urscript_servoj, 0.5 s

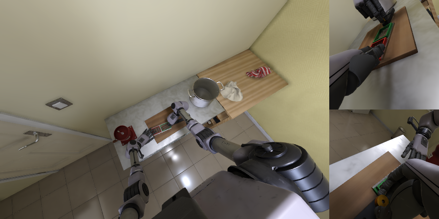R joints 13 5 57 41 -82 -114, 374 -218 48, 0 0 -100, -20 98 0, 17, tips 14 31 124, 22 62 125, 5 62 125, -12 41 59, -27 38 54. L joints 8 -9 47 48 -47 -99, 373 46 -8, 7 -14 -99, -38 91 -15, 29, tips 55 -104 74, 30 -143 97, 5 -153 102, -20 -144 97, -44 -120 89. Torso joints 778. Base. Head -32 69. Camera 208 -30 1006, 31 -19 -93, -53 -85 0
servoj([0.2258, 0.0791, 0.9871, 0.7070, -1.4324, -1.9819]) # right
rq_move(210) # right
set_thumb([0.014, 0.031, 0.124]) # right
set_index([0.022, 0.062, 0.125]) # right
set_middle([0.005, 0.062, 0.125]) # right
set_ring([-0.012, 0.041, 0.059]) # right
set_little([-0.027, 0.038, 0.054]) # right
servoj([0.1479, -0.1487, 0.8285, 0.8411, -0.8164, -1.7312]) # left
rq_move(178) # left
set_thumb([0.055, -0.104, 0.074]) # left
set_index([0.030, -0.143, 0.097]) # left
set_middle([0.005, -0.153, 0.102]) # left
set_ring([-0.020, -0.144, 0.097]) # left
set_little([-0.044, -0.120, 0.089]) # left
set_torso([0.778])
set_base([0.000, 0.000, 0.0000])
set_head([-0.5567, 1.2011])

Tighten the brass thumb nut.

servoj([-0.1406, 0.0279, 1.4044, 0.5552, -0.7890, -0.9145]) # right
rq_move(249) # right
set_thumb([0.019, 0.059, 0.113]) # right
set_index([0.021, 0.047, 0.120]) # right
set_middle([0.005, 0.048, 0.119]) # right
set_ring([-0.012, 0.042, 0.056]) # right
set_little([-0.027, 0.040, 0.051]) # right
servoj([0.1593, -0.1620, 0.7988, 0.7629, -0.7948, -1.6803]) # left
rq_move(218) # left
set_index([0.030, -0.144, 0.096]) # left
set_middle([0.005, -0.131, 0.120]) # left
set_ring([-0.021, -0.144, 0.097]) # left
set_little([-0.045, -0.122, 0.085]) # left
